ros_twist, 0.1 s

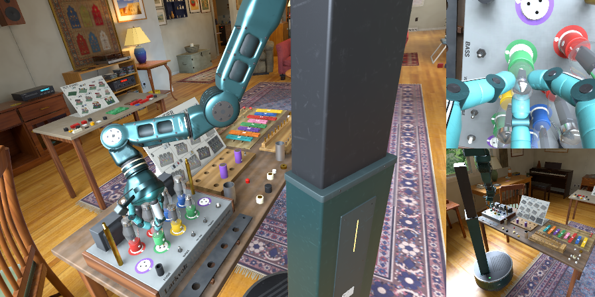R 139 389 150, 0 0 -100, 97 24 0, 14, tips 0 -15 152, 14 8 152, -13 7 152. Base. Camera -458 447 627, 80 -39 -45, -49 -86 -12

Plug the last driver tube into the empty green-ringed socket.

twist: {linear: {x: 0.005, y: -0.005, z: -0.024}, angular: {x: 0.00, y: 0.00, z: 0.00}}
gripper: {position: 0.000}
thumb: {thumb_x: 0.000, thumb_y: 0.000, thumb_z: 0.000}
index: {index_x: 0.000, index_y: 0.000, index_z: 0.000}
middle: {middle_x: 0.000, middle_y: 0.000, middle_z: 0.000}
cmd_vel: {linear: {x: 0.000, y: 0.000}, angular: {z: 0.00}}
